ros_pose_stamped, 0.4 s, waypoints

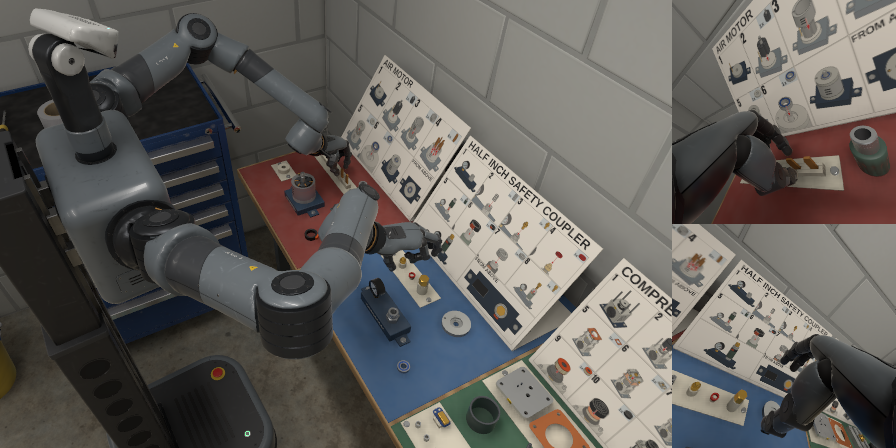R 555 -286 998, 33 -8 -94, 90 -26 34, 78, tips 17 -1 123, 28 94 125, 6 94 125, -13 40 67. L 657 178 877, 16 1 -99, -89 -43 -15, 9, tips 17 -29 124, 25 -64 125, 6 -44 75, -13 -40 67. Base. Camera 28 -845 1861, 36 60 -71, 86 -52 0
right_pose: {position: {x: 0.5551, y: -0.2858, z: 0.9982}, orientation: {x: 0.787, y: 0.593, z: 0.107, w: 0.134}}
right_gripper: {position: 0.0777}
right_thumb: {thumb_x: 0.0167, thumb_y: -0.0006, thumb_z: 0.1234}
right_index: {index_x: 0.0279, index_y: 0.0937, index_z: 0.1248}
right_middle: {middle_x: 0.0056, middle_y: 0.0937, middle_z: 0.1245}
right_ring: {ring_x: -0.0131, ring_y: 0.0400, ring_z: 0.0667}
left_pose: {position: {x: 0.6570, y: 0.1776, z: 0.8767}, orientation: {x: -0.842, y: 0.533, z: -0.066, w: 0.045}}
left_gripper: {position: 0.0085}
left_thumb: {thumb_x: 0.0170, thumb_y: -0.0287, thumb_z: 0.1237}
left_index: {index_x: 0.0250, index_y: -0.0636, index_z: 0.1247}
left_middle: {middle_x: 0.0056, middle_y: -0.0440, middle_z: 0.0751}
left_ring: {ring_x: -0.0131, ring_y: -0.0399, ring_z: 0.0671}
base: {forward: 0.0000, left: 0.0000, turn_left: 0.000}

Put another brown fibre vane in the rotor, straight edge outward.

right_pose: {position: {x: 0.5550, y: -0.2857, z: 0.9982}, orientation: {x: 0.787, y: 0.593, z: 0.107, w: 0.134}}
right_gripper: {position: 0.0780}
right_thumb: {thumb_x: 0.0167, thumb_y: -0.0010, thumb_z: 0.1234}
right_index: {index_x: 0.0280, index_y: 0.0938, index_z: 0.1248}
right_middle: {middle_x: 0.0056, middle_y: 0.0939, middle_z: 0.1245}
right_ring: {ring_x: -0.0132, ring_y: 0.0400, ring_z: 0.0668}
left_pose: {position: {x: 0.6581, y: 0.1780, z: 0.8708}, orientation: {x: -0.841, y: 0.534, z: -0.068, w: 0.044}}
left_gripper: {position: 0.0086}
left_thumb: {thumb_x: 0.0170, thumb_y: -0.0285, thumb_z: 0.1237}
left_index: {index_x: 0.0256, index_y: -0.0637, index_z: 0.1247}
left_middle: {middle_x: 0.0056, middle_y: -0.0440, middle_z: 0.0752}
left_ring: {ring_x: -0.0133, ring_y: -0.0399, ring_z: 0.0665}
